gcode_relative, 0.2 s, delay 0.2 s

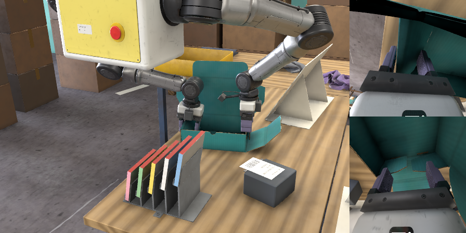R 446 -197 923, 1 0 -100, 95 32 1, 79. L 375 17 883, -3 10 -99, 32 -94 -10, 50. Base. Camera -806 -699 1535, 77 51 -40, 54 -84 -3

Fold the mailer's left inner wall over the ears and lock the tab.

T1 G91 G1 X0.0 Y0.0 Z0.0 A0.0 B0.0 C0.0 S79.5
T2 G91 G1 X-0.3 Y0.7 Z-0.6 A0.3 B0.1 C0.0 S49.8
